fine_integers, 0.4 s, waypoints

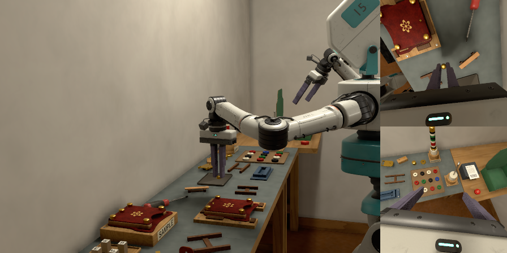R 462 -330 1132, 57 -3 -82, -6 -100 0, 128. L 478 399 927, 0 0 -100, 99 13 0, 16. Base. Camera -331 1575 1338, 61 -77 -16, -79 -62 -4
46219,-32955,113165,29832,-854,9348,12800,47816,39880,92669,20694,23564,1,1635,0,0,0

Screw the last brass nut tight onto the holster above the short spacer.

46237,-32940,113155,29820,-857,9346,12800,43922,47575,92682,13547,28328,-26,744,2,0,0
